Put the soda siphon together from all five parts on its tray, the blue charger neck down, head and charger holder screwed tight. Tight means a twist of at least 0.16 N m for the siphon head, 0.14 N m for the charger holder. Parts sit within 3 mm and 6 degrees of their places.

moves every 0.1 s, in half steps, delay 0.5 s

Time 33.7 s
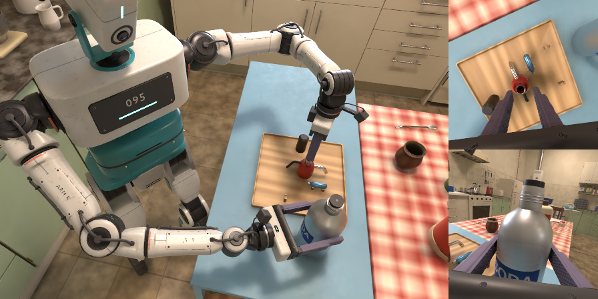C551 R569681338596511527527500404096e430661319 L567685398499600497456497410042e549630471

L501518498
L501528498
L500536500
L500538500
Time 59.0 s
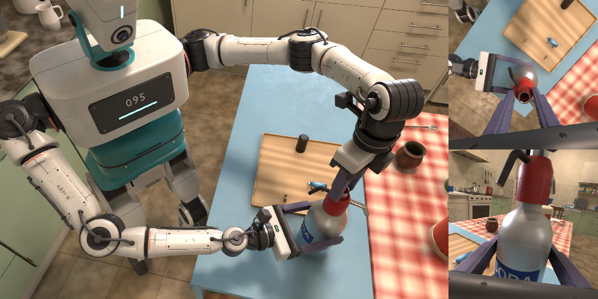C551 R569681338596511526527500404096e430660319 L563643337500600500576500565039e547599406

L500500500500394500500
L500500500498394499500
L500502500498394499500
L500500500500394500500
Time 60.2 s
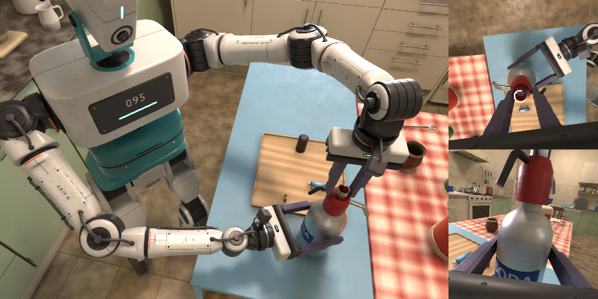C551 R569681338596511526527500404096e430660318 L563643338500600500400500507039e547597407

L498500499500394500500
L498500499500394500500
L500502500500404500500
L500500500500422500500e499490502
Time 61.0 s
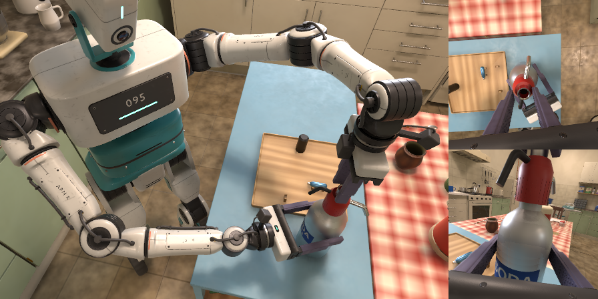C551 R569681338596511526526500404096e430660318 L562643337500600500497500400039e546596408

hold
hold
L500502503502516501500
L500502503502544501500
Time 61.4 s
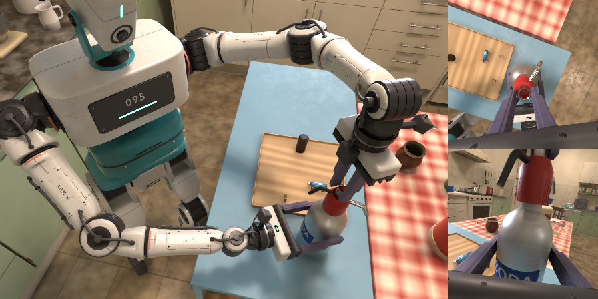C551 R569681339596511527527499404096e430660319 L563643337500600500529500404025e546595408

L500502503502576501500
L500502503502600501500
L499502502500612500500
L499502502500618500500
L500502500500618500500
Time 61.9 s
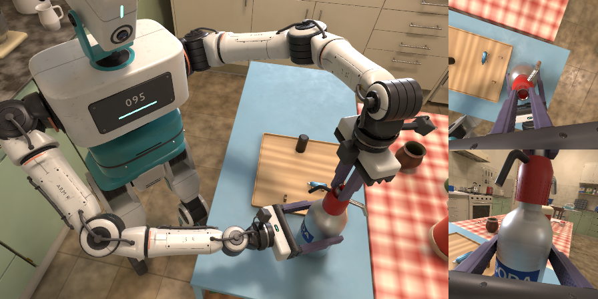C551 R569681339596511527527500404096e430660319 L563643337500600500520500402024e546595408

L498502499500616503500
L498502499500616503500
L497502500500616503500
L496502499500616503500
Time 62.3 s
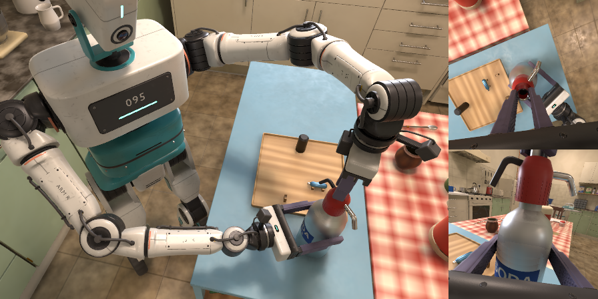C551 R569681338596511526527500404096e430660319 L563643338501600500448500415024e546596408

L496502499500616503500
L496502499500618503500
L496502499502618504500
L494502498502616504500e497496498
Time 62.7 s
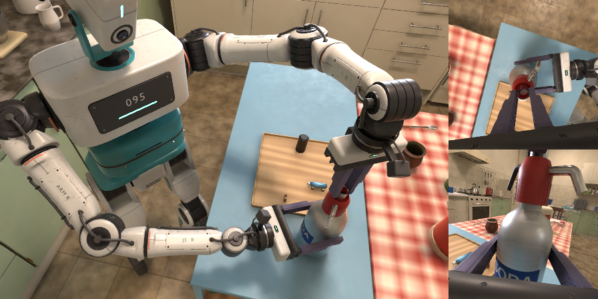C551 R569681338596510526526500404096e430661319 L563643338501600500401501486024e547597407

L493502500502616504500
L493502500502616504500
L494504501502618504500
L493504503504606505500
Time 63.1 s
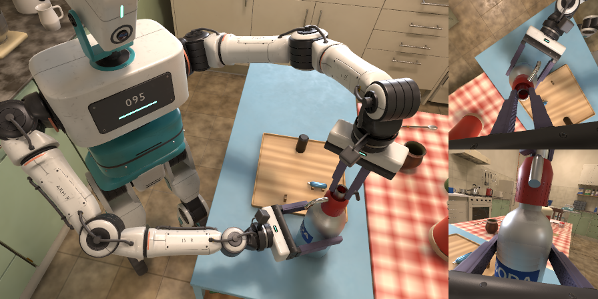C551 R568681338596509526526500404096e430662319 L563643338502600500426502567024e547598408

L493502503504588505500
L493502503503568502500
L493502503503554502500
L495502504503546502500
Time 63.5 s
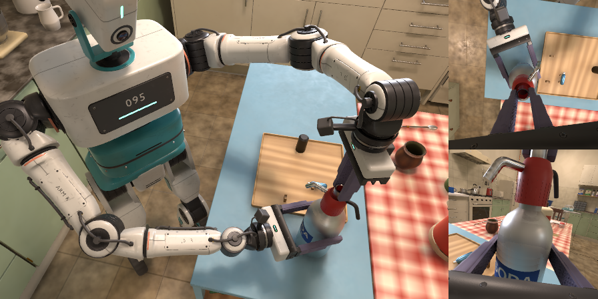C551 R568680339596509527527499404096e429662319 L563643337502600499504501600024e547598408

L496502502502542504500
L496502502502542504500
L496502502502544501500
L496502502502534501500
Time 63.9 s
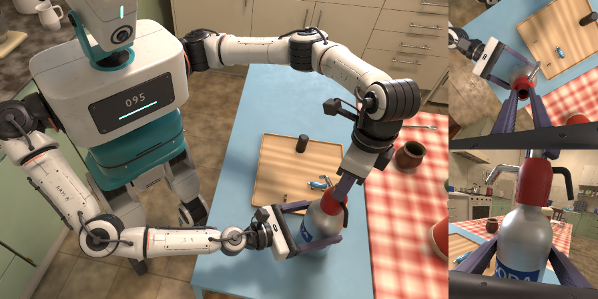C551 R568680339596509526527498404096e430662319 L563643337502600499560500580024e547599407

L496502502500516503500
hold
hold
hold
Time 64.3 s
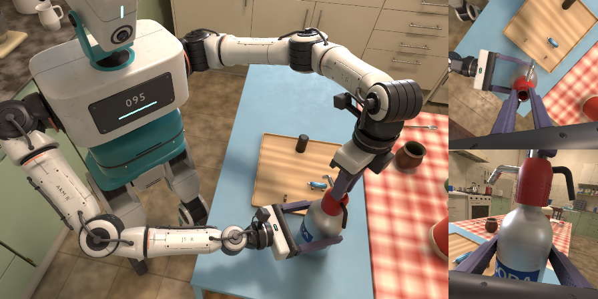C551 R569681339596510526526499403096e430661319 L563643337500600500582500558025e547599407

L500500500500500500500
hold
hold
hold
L500500500
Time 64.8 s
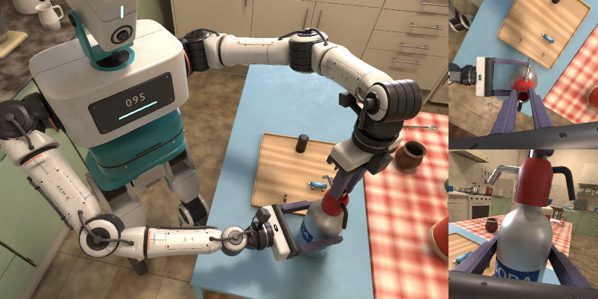C551 R569681339596510526526499404096e430661319 L563643337501600500587499548024e547600407

hold
hold
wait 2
L500500500500500500516
hold
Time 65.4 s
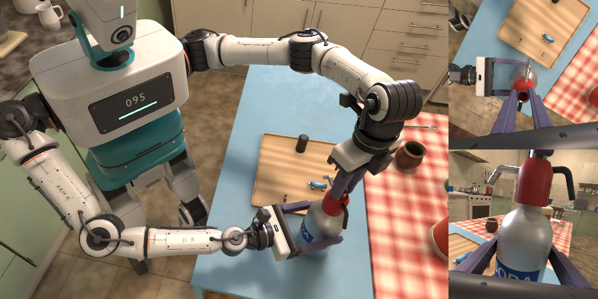C551 R569681339596511526526500404096e430661319 L563643337501600500588500548024e547600407

hold
L499500502
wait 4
L497490500
L496480502
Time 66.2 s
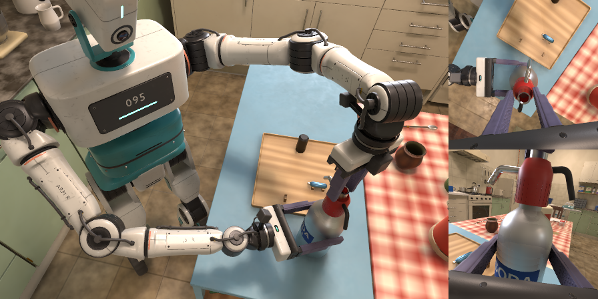C551 R569681338596511526526500404096e430660318 L563643337501600500588500548040e547600407

L498468503502496501500
L501458508502490501500e487464498
L506454519500476500500e492460514
L511458532498462499503e499464529
L517470549500444500500e505468548
L519482560500430500500e510472559
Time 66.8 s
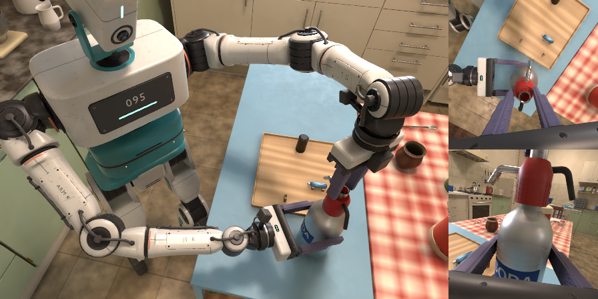C551 R569681338596511526526500404096e430660318 L563641338501600500588499548040e547599407

L520490565500420500500e510476569
L520494568500416500496e512486567
L518502564499416502500e514498564
L518514557500416503494e512508560
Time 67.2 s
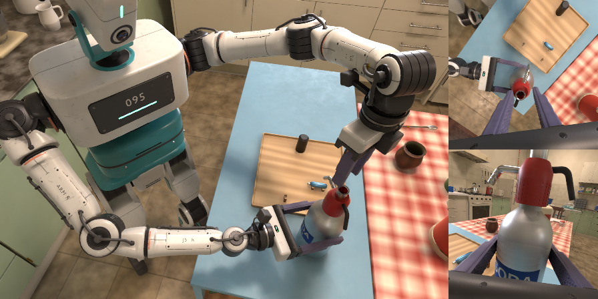C551 R569681338596511526526500404096e430660319 L564632342500600500578500563040e545591409

L515530548502416501500e511512550
L511542537500416500500e511516547
L508556527500414500500
L508566523500414500500
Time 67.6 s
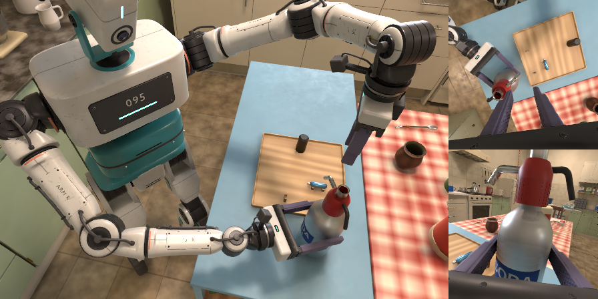C551 R569681338596511526527500404096e430660318 L568629356501600500530500595043e548586424

L508570520502416501503
L506570519500416500500
L506570519500414500500e505520528
L505570518500414500497
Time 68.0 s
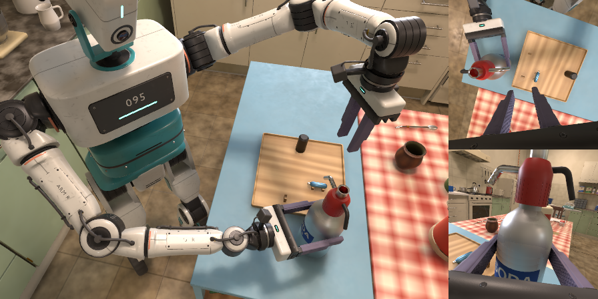C551 R569681338596511526527500404096e430660319 L571635367500600500467500595037e550589436

L505570518500416500500
L506572519500416500500
L506570519498414499500
L506570519498414499494e502518521
